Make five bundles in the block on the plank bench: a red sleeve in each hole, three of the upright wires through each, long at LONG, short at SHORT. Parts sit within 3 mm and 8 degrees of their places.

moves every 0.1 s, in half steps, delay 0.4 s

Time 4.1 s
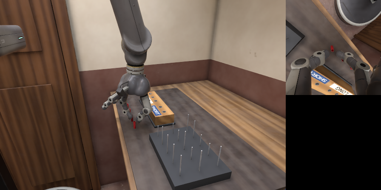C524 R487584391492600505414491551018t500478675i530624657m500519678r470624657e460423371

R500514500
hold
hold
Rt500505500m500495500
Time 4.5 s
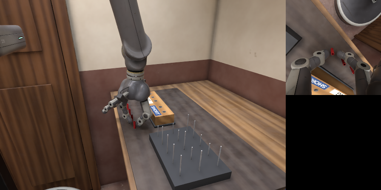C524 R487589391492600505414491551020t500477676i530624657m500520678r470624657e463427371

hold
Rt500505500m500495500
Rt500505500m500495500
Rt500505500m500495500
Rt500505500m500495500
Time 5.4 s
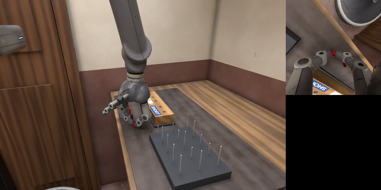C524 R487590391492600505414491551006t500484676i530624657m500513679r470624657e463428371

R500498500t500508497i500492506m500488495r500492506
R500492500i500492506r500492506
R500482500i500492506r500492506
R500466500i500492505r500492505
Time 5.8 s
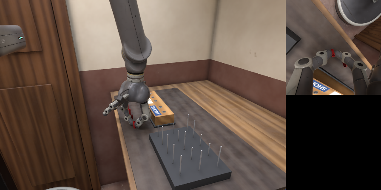C524 R487590391492600505414491551004t500484676i530620661m500512678r470620661e463428371

R508454503i500492505r500492505
R532448512i500492505r500492505
R559448520i500492505r500492505
R580464525e502504512
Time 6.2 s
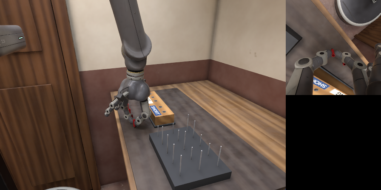C524 R487588391492600505414491551004t500484676i530612667m500512678r470612667e462427371

R589484530e515526518
R587496531
R578500526
R557506519
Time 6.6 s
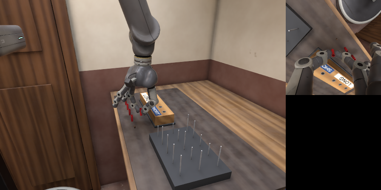C524 R494577393493600505414491551004t500484676i530602673m500512678r470602673e459420370

R534510512500500498500
R515506506
hold
hold
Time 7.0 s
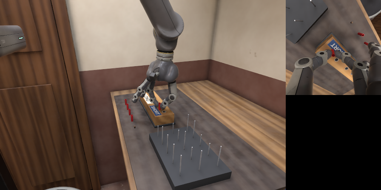C524 R514575400492600505414490551004t500484676i530599675m500512678r470599675e463428373

hold
R500504498
R502508498
R502512498
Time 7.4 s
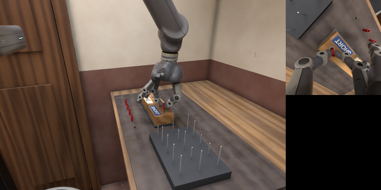C524 R517576401492600504414491551004t500484676i530599675m500512678r470599675e464431375

R500512500
R500512500
R500510500
hold
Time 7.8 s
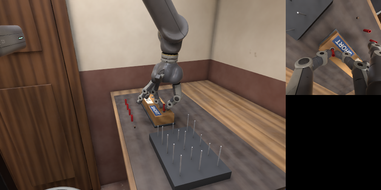C524 R518578401492600504414491551004t500484676i530599675m500512678r470599675e465432374

R500502500
hold
hold
Rt500504499m500494498
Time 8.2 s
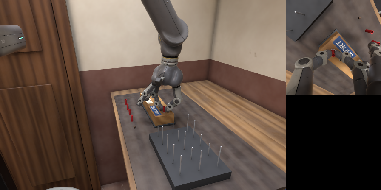C524 R518580401492600504414491551004t500485676i530599675m500512678r470599675e466434374

Rt500499500m500499500
Rt500498500m500501500
Rt500497500m500502500
Rt500496500m500503499
R500502500t500493500i500507496m500506499r500507496
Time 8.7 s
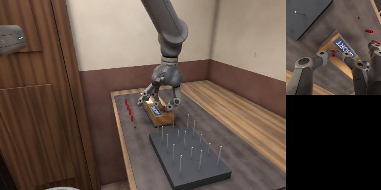C524 R518580401493600504414491551004t500485676i530599675m500513678r470599675e466434375

Rt500491501i500514491m500506500r500514491
Rt500491501i500515491m500504500r500515491
Rt500492501i500514490r500514490
Ri500512490r500512490
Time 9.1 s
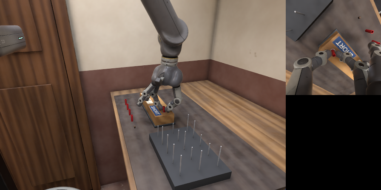C524 R518580401493600504414491551009t500483675i530599675m500516678r470599675e466434375

Rt500495501i500509492r500509492
Ri500507495r500507495
R500494498t500496502
R500482498
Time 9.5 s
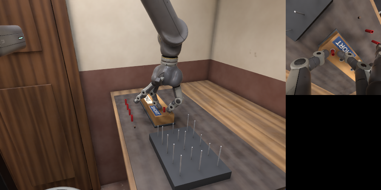C524 R517580401493600504414491551020t500477675i530616664m500520678r470616664e466434375

R490466501t500501501
R472452504t500504499
R450460505
R426490508t500503499
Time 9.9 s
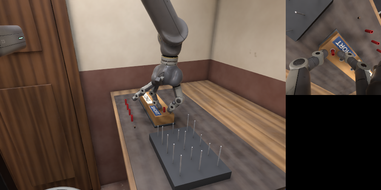C524 R517579401493600504414491551023t500474676i530624657m500520678r470624657e465433374

R415518510t500502500
R415532510
R420536507
R426538506
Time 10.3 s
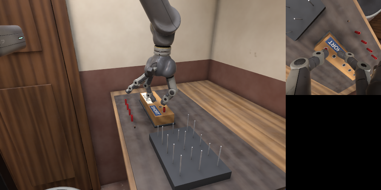C524 R509571401493600504414492551021t500476676i530624657m500520678r470624657e461424374

R442534506
R462526505
R480516501
hold
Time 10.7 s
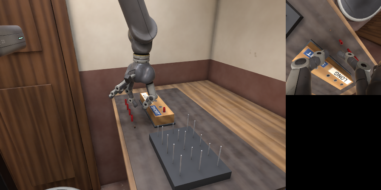C524 R491578403493600504414492551020t500477676i530624657m500520678r470624657e458420377

hold
R500500502
hold
hold
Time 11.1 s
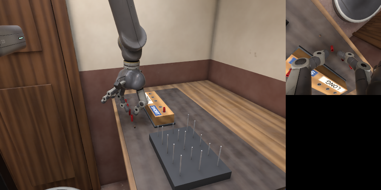C524 R483583404493600504414491551020t500477676i530624657m500520678r470624657e459422380

R500508498
R500518498
R502522500
R502522502
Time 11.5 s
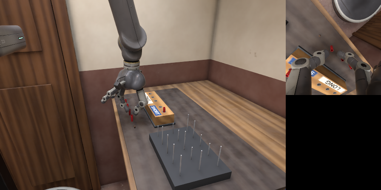C524 R483583404492600504414491551020t500477676i530624657m500520678r470624657e459422380

R500522500
R500518498
R500510500
hold
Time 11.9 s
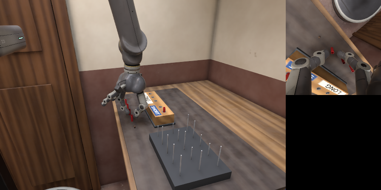C524 R484587404492600504414491551020t500477676i530624657m500520678r470624657e460425380

R500500500
Rt500504500m500496500
Rt500505500
Rt500505500m500496500
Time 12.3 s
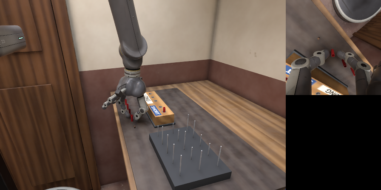C524 R483590404492600504414491551020t500477676i530624657m500520678r470624657e462428381

Rt500505500m500496500
Rt500505500m500496500
Rt500505500m500496500
Rt500502500m500495500
Rt500502499m500496499
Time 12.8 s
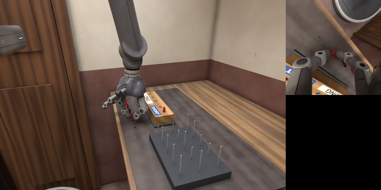C524 R484590404492600504414491551013t500480676i530624657m500517678r470624657e462428381

Rt500505497i500495505m500492496r500495505
Rt500508496i500493506m500489494r500493506
R500498500i500493506m500490495r500493506
R500492500t500508497i500490508m500489496r500490508
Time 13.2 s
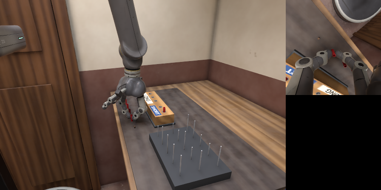C524 R484590404492600504414491551006t500485676i530624657m500514679r470624657e462428381

R500482500i500493505r500493505
R500468500e486472502
R506456501
R529448508i500496502r500496502
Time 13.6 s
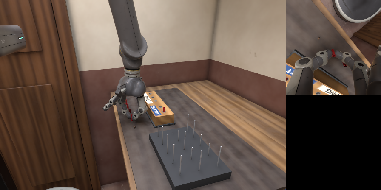C524 R484590404492600504414491551004t500485675i530616664m500513677r470616664e462428381

R558448514
R579462520i500495503r500495503
R590482522i500494503r500494503
R590494522
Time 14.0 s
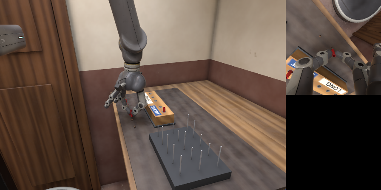C524 R484583404493600504414491551004t500486675i530609669m500513678r470609669e459423381

R581500519
R560506514i500496502r500496502
R538510509
R517506504i500496502r500496502
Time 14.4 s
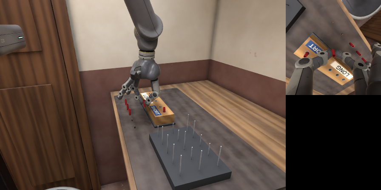C524 R500575408492600504414491551004t500486675i530603672m500513678r470603672e459423379

R504502501
hold
hold
R500504498
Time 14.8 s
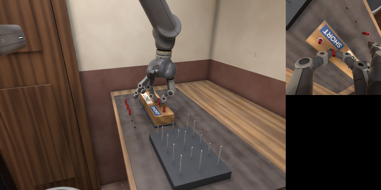C524 R514576412492600504414491551004t500486675i530598675m500513678r470598675e464431380

R501508496
R502510498
R502512500
R500512500
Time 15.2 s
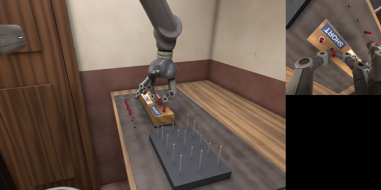C524 R515576412492600504414491551004t500486675i530596676m500513678r470596676e464431380

R498512500
hold
R500502500
hold
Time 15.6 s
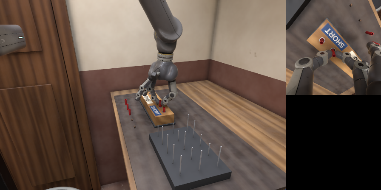C524 R515579412492600504414491551004t500486675i530596676m500513678r470596676e465433380

hold
Rt500503499m500494498
Rt500499500m500499500
Rt500498500m500501500
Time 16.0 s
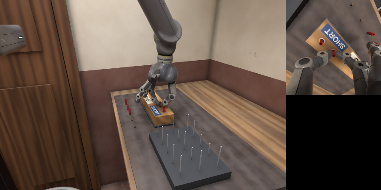C524 R515580412493600504414491551004t500486675i530596676m500513678r470596676e465434381

Rt500497500m500502500
Rt500496500m500503499
Rt500493500i500508496m500505499r500508496
Rt500491501i500517490r500517490
Rt500491501i500520487m500503500r500520487
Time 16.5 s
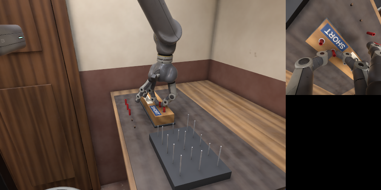C524 R515580412493600504414491551006t500485675i530596676m500515678r470596676e465434381

Rt500492502i500516489r500516489
Rt500493502i500513490r500513490
hold
Ri500505496r500505496
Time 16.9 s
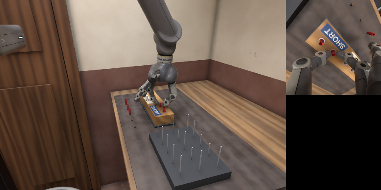C524 R515580412492600504414491551015t500481674i530603672m500519677r470603672e465434381

R500496498t500495502i500503498r500503498
R500482498
R488468502t500500501
R465460507t500503499
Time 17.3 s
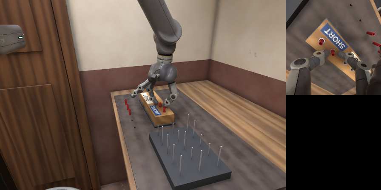C524 R515580412493600504414491551020t500477675i530620660m500520678r470620660e465434381

R441468512t500504499i500501499r500501499e469450512
R423490514e472458520
R413510516
R413522516
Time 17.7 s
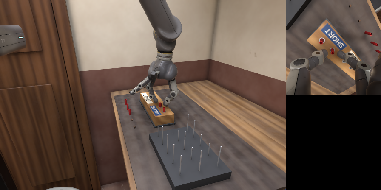C524 R514576412492600504414491551024t500473677i530624658m500520678r470624658e464430380

R417528513
R425534512
R443536510
R468532504
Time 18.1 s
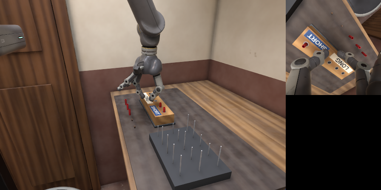C524 R498573414493600504414492551021t500476676i530623658m500520678r470623658e458421383

R488520502
R496508501
hold
hold
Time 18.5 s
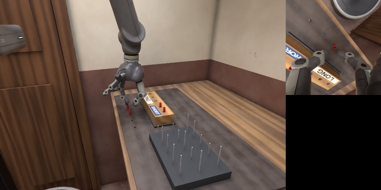C524 R483580417493600504414491551020t500477676i530623658m500520678r470623658e456421389

R500508500
R502516500
R502522500
R500522500
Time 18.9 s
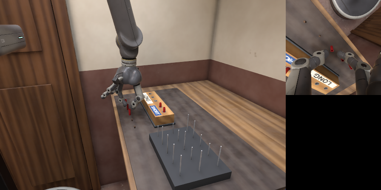C524 R480583417493600504414491551020t500477676i530623658m500520678r470623658e457423390

R500522500
R502518500
R500510500
hold
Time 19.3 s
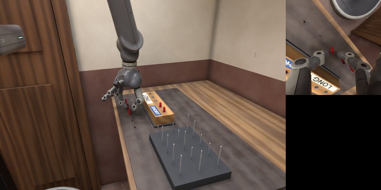C524 R480586417492600504414491551020t500477676i530623658m500520678r470623658e459425391

hold
Rt500505500m500497501
Rm500496501
Rt500505500m500496500
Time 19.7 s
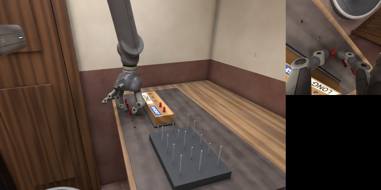C524 R480590417492600504414491551020t500477676i530623658m500520678r470623658e460429391

Rt500505500m500494500
Rt500505500m500494500
Rt500505500m500495500
Rt500501500m500498500
Rt500503498i500500499m500494497r500500499
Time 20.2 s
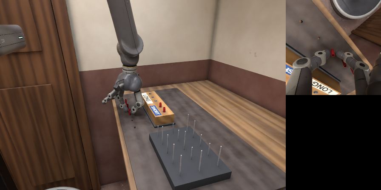C524 R480590417492600504414491551013t500481676i530623658m500517678r470623658e460429391

Rt500506497i500497502m500490495r500497502
Rt500508496i500493506m500487494r500493506
Ri500493505m500489495r500493505
R500492500i500494504r500494504
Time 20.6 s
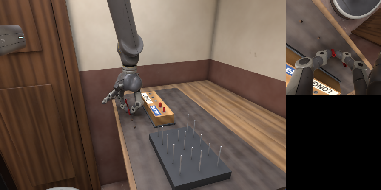C524 R480590417492600504414491551006t500484676i530623658m500514679r470623658e460428391

R500482500i500495504r500495504
R500468500i500492505r500492505
R506456501
R532448510
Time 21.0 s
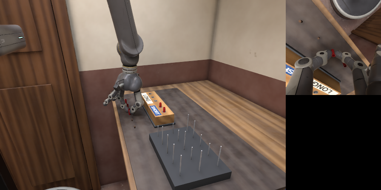C524 R480590417492600504414491551004t500485675i530615666m500512678r470615666e460428391

R557448519i500495503r500495503e489480493
R578464524
R587480531i500496502r500496502
R589494528
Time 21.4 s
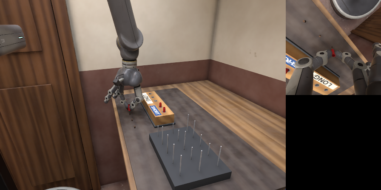C524 R481583417493600504414491551004t500485675i530606671m500512678r470606671e457423390

R580500525
R559506520i500498501r500498501
R536510513
R515506506
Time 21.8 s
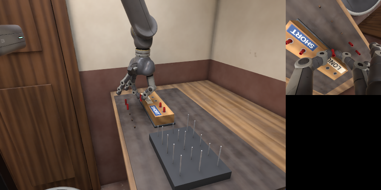C524 R496575423492600504414491551004t500485675i530601674m500512678r470601674e458423389

R504502501
hold
hold
R500504498
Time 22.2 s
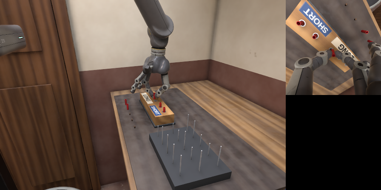C524 R510576427492600504414491551004t500485675i530599675m500512678r470599675e462432390

R502508498
R502510500
R500512500
R498514500
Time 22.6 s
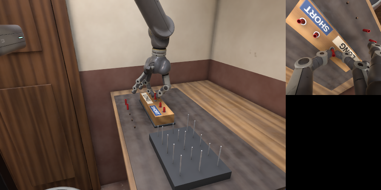C524 R511576428492600504414491551004t500485675i530598675m500512678r470598675e462432390

R500512500
R500506500
hold
hold
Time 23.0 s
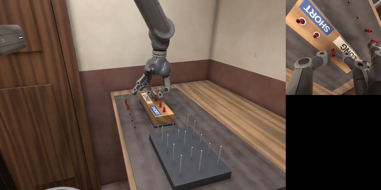C524 R511579427492600504414491551004t500485675i530598675m500512678r470598675e463434390

Rt500503499m500494498
Rt500501500m500499500
Rt500498500m500501500
Rt500497500m500502500
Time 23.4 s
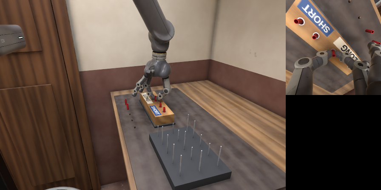C524 R511580427493600504414491551004t500485675i530598675m500513678r470598675e463435391

Rt500495500m500503499
Rt500493500i500507496m500505499r500507496
Rt500492501i500515491m500505500r500515491
Rt500491501i500520487r500520487
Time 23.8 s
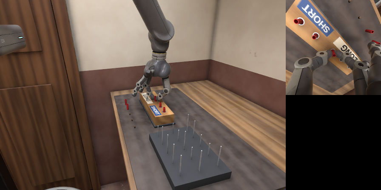C524 R511580427493600504414491551006t500485675i530598675m500514678r470598675e463435391

Rt500492502r500515489
Rt500493502i500511491r500511491
R500494498t500494502i500507494r500507494
R500482498r500505496
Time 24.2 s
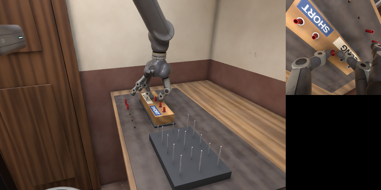C524 R511580428493600504414491551016t500480674i530608670m500520678r470608670e463435391

R492466501t500500501i500503497
R472452504t500503500r500501499
R448462505t500504499
R426490508
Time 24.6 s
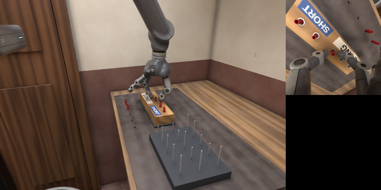C524 R511579427493600504414491551023t500474676i530622659m500520678r470622659e463434391

R416516509
R416532509e482488529
R418538507t500501500
R424536508
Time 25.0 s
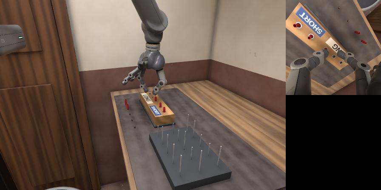C524 R502571428493600505414492551022t500475676i530624657m500520678r470624657e459425390

R442532506
R464528503
R480518501
hold
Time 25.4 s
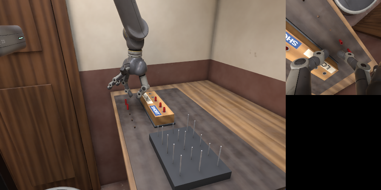C524 R484578430493600504414492551020t500477676i530624657m500520678r470624657e455422395

hold
hold
hold
R500508500
